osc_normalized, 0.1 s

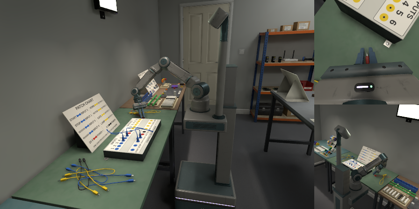R 529 78 33, -36 45 -82, 78 63 0, 13. Base. Camera 36 1477 639, 24 -92 -32, -97 -23 -5

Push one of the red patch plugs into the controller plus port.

[-0.004, 0.004, -0.014, 0.000, 0.000, 0.000, 0.77, 0.000, 0.000, 0.000]
